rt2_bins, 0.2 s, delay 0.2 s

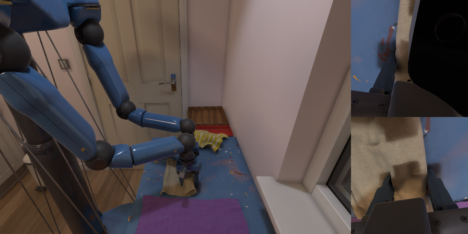R 491 -24 838, 5 0 -100, 100 -3 5, 56. L 497 92 837, 4 0 -100, -100 2 -4, 41. Base. Camera 494 -612 1504, -7 87 -48, 100 6 -5

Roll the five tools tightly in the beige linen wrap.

0 128 129 130 127 119 127 131 128 128 128 128 128 128 170 128 128 128
